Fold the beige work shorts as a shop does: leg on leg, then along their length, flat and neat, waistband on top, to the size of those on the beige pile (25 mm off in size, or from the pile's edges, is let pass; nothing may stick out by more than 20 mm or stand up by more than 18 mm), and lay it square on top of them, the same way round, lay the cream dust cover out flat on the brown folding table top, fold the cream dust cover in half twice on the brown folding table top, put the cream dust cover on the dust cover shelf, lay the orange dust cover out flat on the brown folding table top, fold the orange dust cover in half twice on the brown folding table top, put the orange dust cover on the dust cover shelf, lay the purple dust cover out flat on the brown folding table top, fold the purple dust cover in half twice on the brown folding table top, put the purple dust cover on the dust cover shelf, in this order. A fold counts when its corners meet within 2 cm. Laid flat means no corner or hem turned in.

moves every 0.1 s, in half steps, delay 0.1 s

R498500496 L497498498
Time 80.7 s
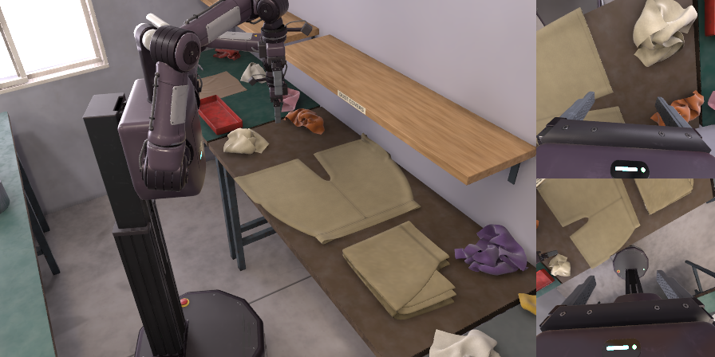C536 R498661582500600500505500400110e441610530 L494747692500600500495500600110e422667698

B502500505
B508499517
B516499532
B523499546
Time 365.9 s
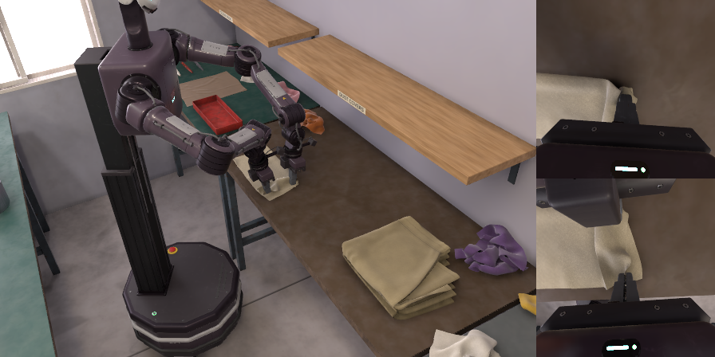C536 R482790626515598513546505411002e451696550 L506794640495600498545500411000e469690694

L502500498
R498500500 L506500496
R498500498 L510498491
L509500490
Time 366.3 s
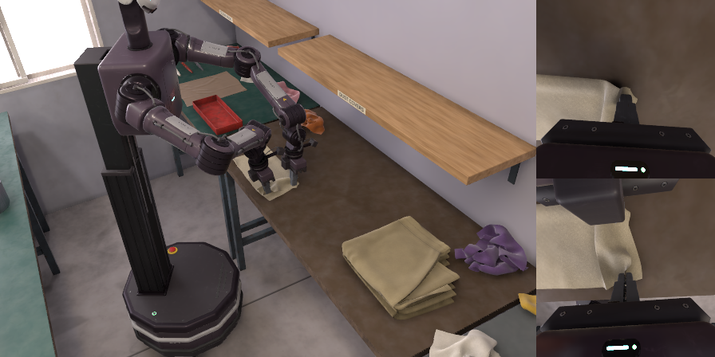C536 R482790625515598513546505411002e450696550 L507794639495600498545500411000e469690691

R498500500 L509498490
R500500500 L508498492
R500500500 L510500491
R498500500 L510498491
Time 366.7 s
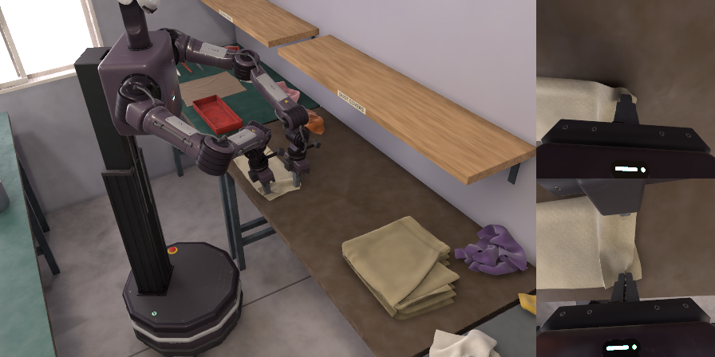C536 R483790625515598513546505411002e450696550 L510794636495600498545501411000e468691686

R498500498 L510498491
L506500494
R498500500 L502498496
L500492500
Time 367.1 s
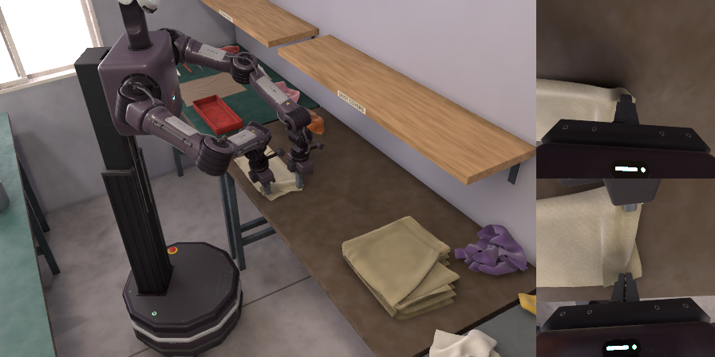C536 R483790625515598513546505411002e450696549 L512794634495600498545501411000e466692682

L500488502500500500514
L498480502500500500508
L496476502500500500520
L496476502504500502500
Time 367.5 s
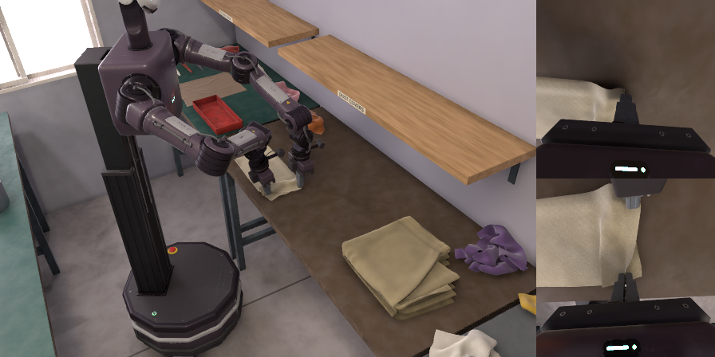C536 R483791624515598513546505411002e450696549 L513791634495600498545501411002e467689683

L494480500506500504524
L492486502510500505500
L494486500512500505500
L496486496e481498447
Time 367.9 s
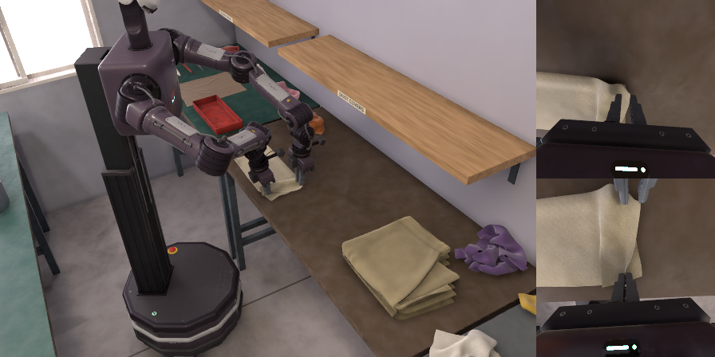C536 R483791625515598513546505411002e450696549 L512787634492600504545508411014e464689672

Le499484488
Le506482502
L494498508500500500505e502488498
L494498506502500502500e493500482
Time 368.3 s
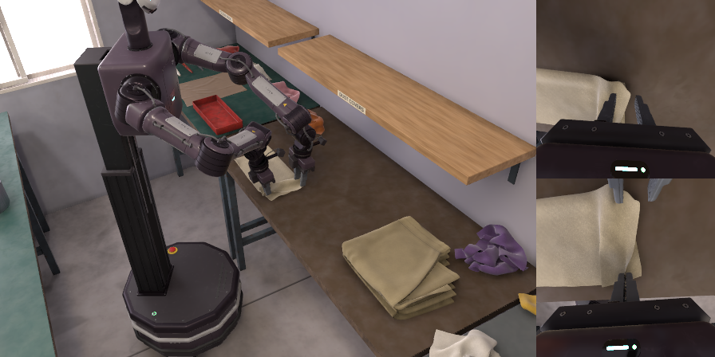C536 R483791625515598513546505411002e450696549 L512786633491599506545510411038e464685672

L494496502504500502500e486510471
Le489514475
Le493510486
L494498504500500500500e497506490
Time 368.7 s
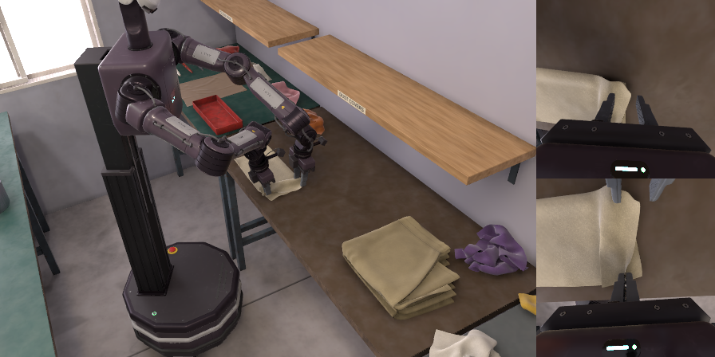C536 R483790624515598513546505411002e450696549 L512786633490599508545512411038e463686668

Le498506492
hold
hold
R500498502500498500500 L494500504500500500504
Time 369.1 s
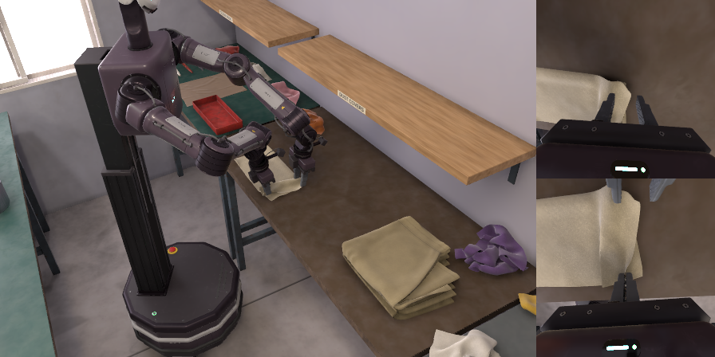C536 R483791625515598513546505411002e450696549 L512786633490599508545512411038e463686668

R504500502500494502500 L494502506
R508500504500492504500 L494502506502500500500
R508500504500492504500
R504500502
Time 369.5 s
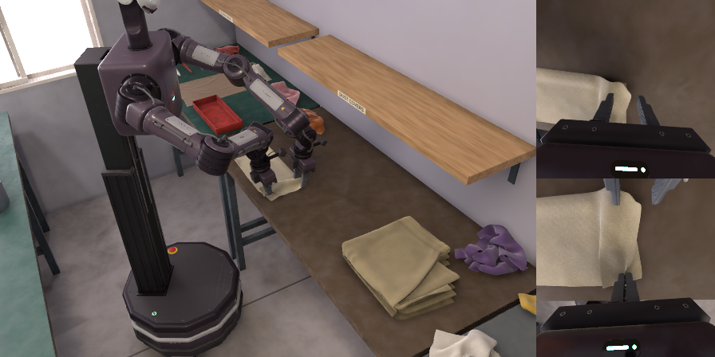C536 R484791625512598514550506413002e451696550 L512787633490599509545513411042e462687667

R500500502500498502500
hold
R498498502
hold
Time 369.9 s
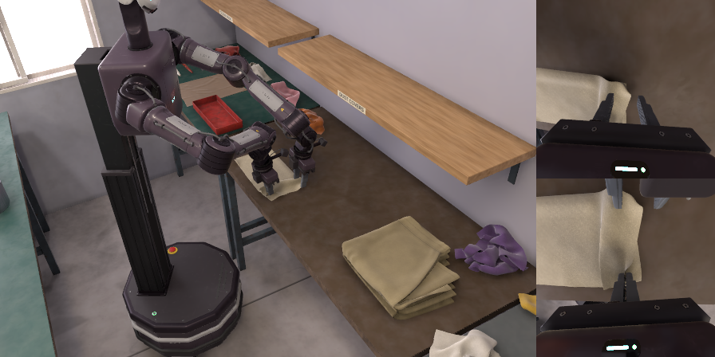C536 R485791625510598514551507414002e451696551 L512787633490599509545513412042e462687667

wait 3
L492496508
hold
hold
L492498504
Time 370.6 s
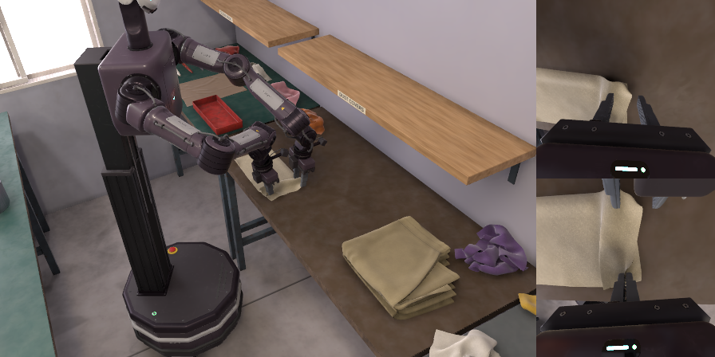C536 R485791625510598514551507414002e451696551 L512786634490599509545513412042e463686668

hold
hold
L496500504
R498502500 L496504506
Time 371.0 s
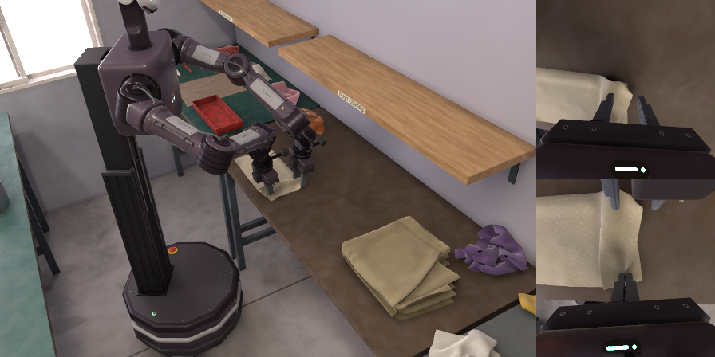C536 R485791625510598514551507414002e451696551 L512787634490599509545513412042e463687668

R498504500 L494506506
R498504502498500500500 L494506506500502500500
R498504502 L494504504
hold
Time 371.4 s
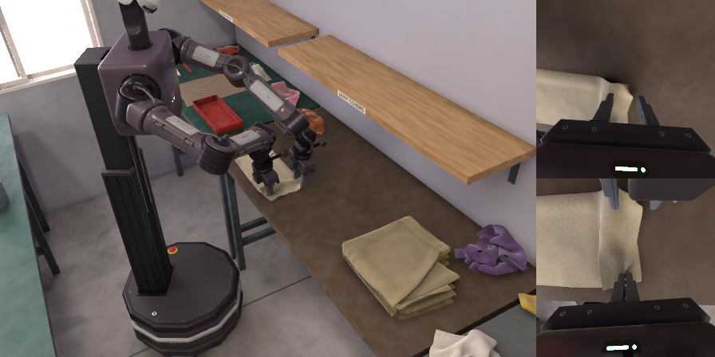C536 R485792625510599514551507414002e451696551 L512788634490599510544513411042e462688667

hold
hold
L494496506 B501499500
R494500506 L491496510 B502497500
R491502512 L489498515 B503495500
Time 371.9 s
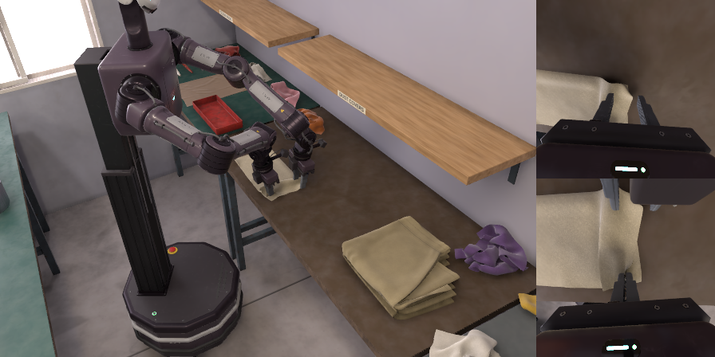C536 R485792625510599514551506414002e452696551 L512788634490599510544513411042e463687668

R489502517 L487500519 B505493500
R487500519 L485498521 B506491501
R485500523 L483498523 B507489501
R483500525 L481498525 B508488501
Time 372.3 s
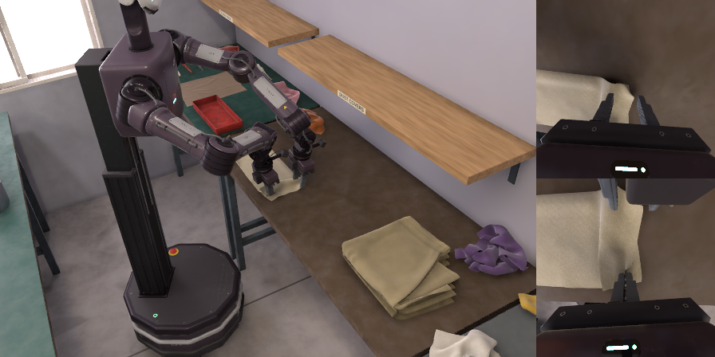C536 R485792625510599513551506414002e455697550 L512788635490599510544513411042e469684673

R483500525 L481498525 B508488500
R483500523 L483498523 B507489500
R485500521 L485498521 B506490501
R487500517 L487498521 B506492501
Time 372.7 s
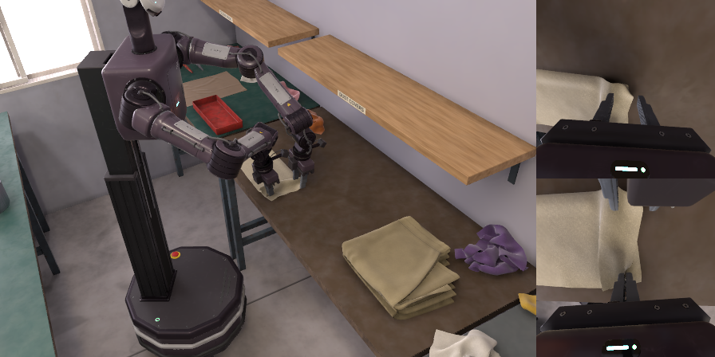C536 R485792625510599514551507414002e459699548 L511788634490599510544513411042e475682676

R489500515 L489498517 B505494500
R492500510 L492498510 B503496500
hold
hold
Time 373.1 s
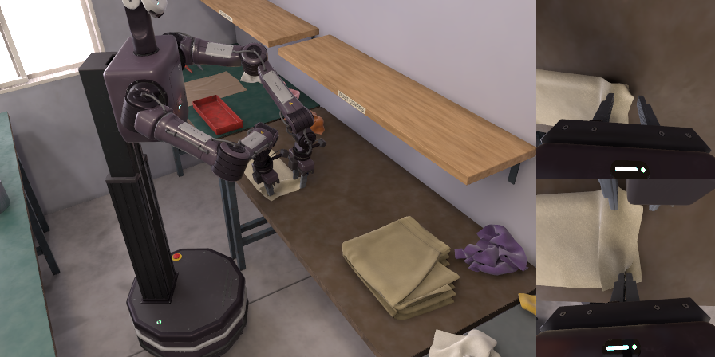C536 R485792625510599514551507414002e461699547 L512789634490599510544513411042e477681677

hold
L496498502
hold
hold
